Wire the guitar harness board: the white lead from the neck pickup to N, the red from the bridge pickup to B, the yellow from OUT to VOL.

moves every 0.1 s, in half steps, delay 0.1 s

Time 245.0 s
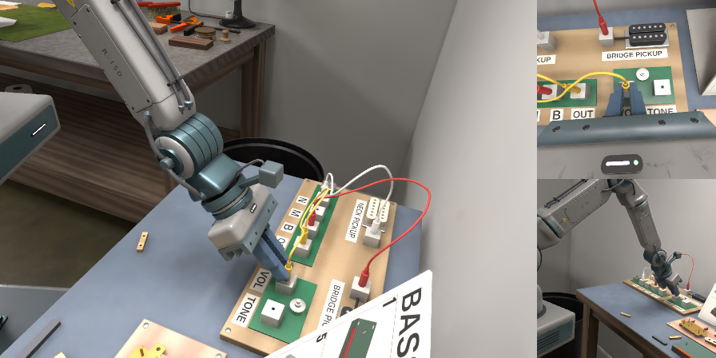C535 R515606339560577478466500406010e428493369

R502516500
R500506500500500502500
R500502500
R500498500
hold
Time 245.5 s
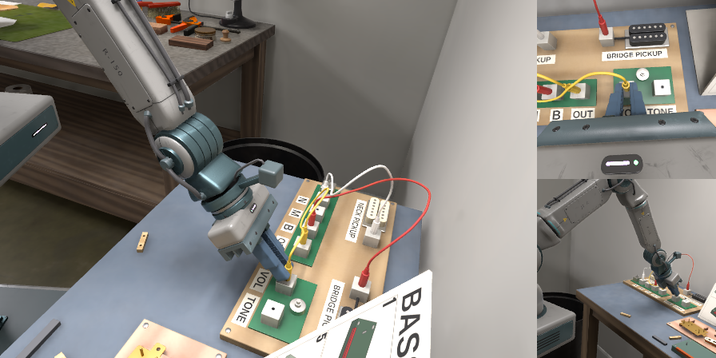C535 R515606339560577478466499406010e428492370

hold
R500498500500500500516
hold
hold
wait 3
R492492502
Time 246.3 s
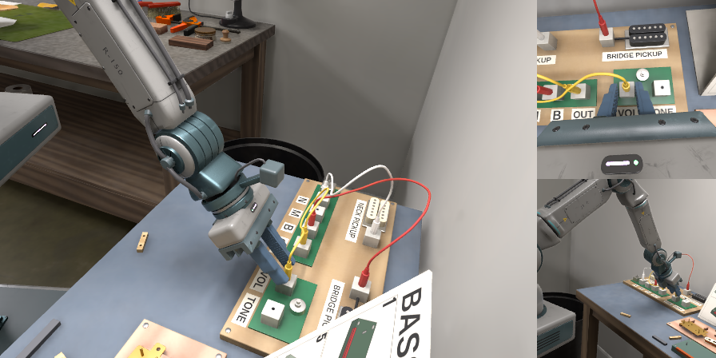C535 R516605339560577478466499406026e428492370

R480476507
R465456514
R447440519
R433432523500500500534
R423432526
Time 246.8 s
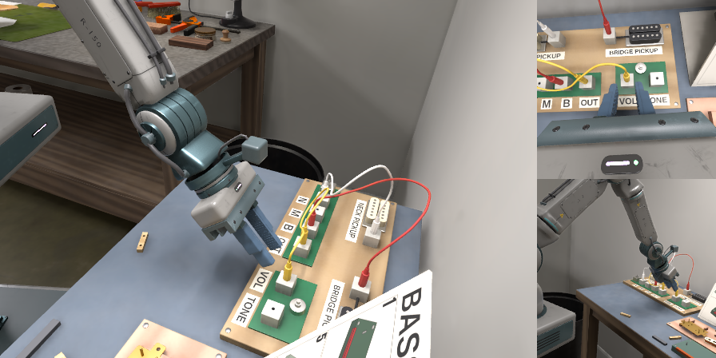C535 R508597342560577478466499406026e421483372

R423442526500500500540
R433456521500500500540
R455472514502500500526
R480488507
hold
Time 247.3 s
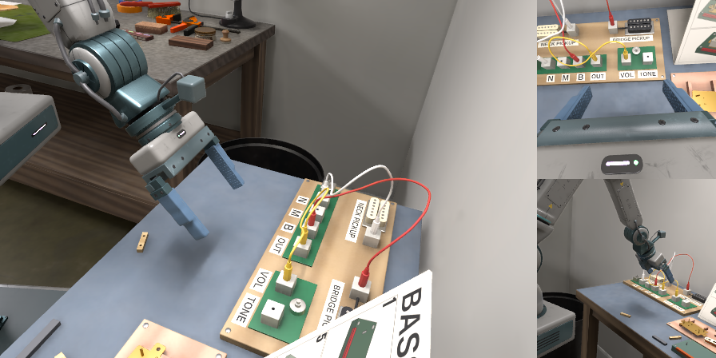C535 R490583348561576478466500406110e404469377

R502502500
hold
hold
hold
hold
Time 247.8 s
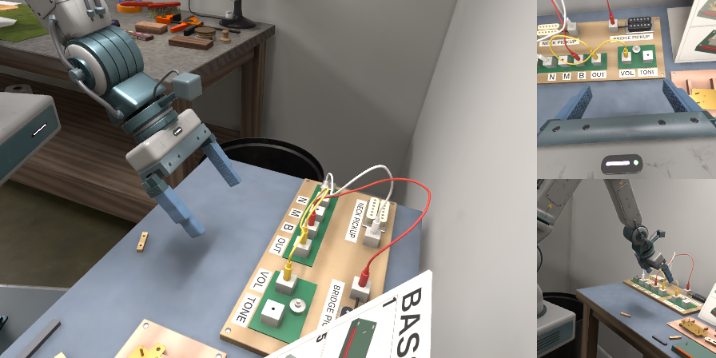C535 R490583348561577479466500406110e403469377

hold
hold
hold
hold
hold
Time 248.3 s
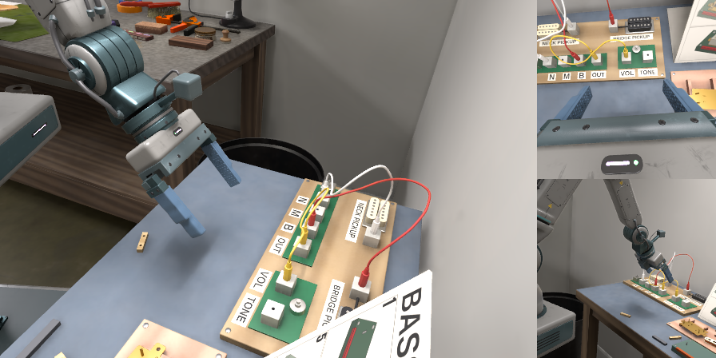C535 R490583348561577479466500406110e403469377

done
